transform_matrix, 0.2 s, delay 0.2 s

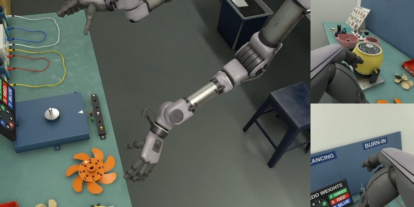R 444 -361 1221, 79 18 -58, 41 -87 29, 96, tips 15 -12 123, 26 105 124, 5 106 125, -16 106 122, -40 102 103. L 512 122 988, 63 -32 -71, -49 -87 -4, 96, tips 15 12 123, 26 -105 124, 5 -106 125, -16 -106 122, -40 -102 103. Base. Camera 804 554 1978, -41 -47 -78, -81 58 8
right matrix: 0.449 0.408 0.795 0.444 0.464 -0.867 0.183 -0.361 0.764 0.286 -0.578 1.221; gripper: 0.096; thumb: 0.015 -0.012 0.123; index: 0.026 0.105 0.124; middle: 0.005 0.106 0.125; ring: -0.016 0.106 0.122; little: -0.040 0.102 0.103
left matrix: 0.603 -0.489 0.630 0.512 -0.371 -0.872 -0.320 0.122 0.706 -0.041 -0.707 0.988; gripper: 0.096; thumb: 0.015 0.012 0.123; index: 0.026 -0.105 0.124; middle: 0.005 -0.106 0.125; ring: -0.016 -0.106 0.122; little: -0.040 -0.102 0.103
base: 0.000 0.000 0.000

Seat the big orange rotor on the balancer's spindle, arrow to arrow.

right matrix: 0.448 0.410 0.794 0.443 0.464 -0.866 0.185 -0.362 0.764 0.286 -0.579 1.221
left matrix: 0.604 -0.487 0.631 0.511 -0.370 -0.873 -0.319 0.122 0.706 -0.041 -0.707 0.988
base: -0.057 -0.042 0.242
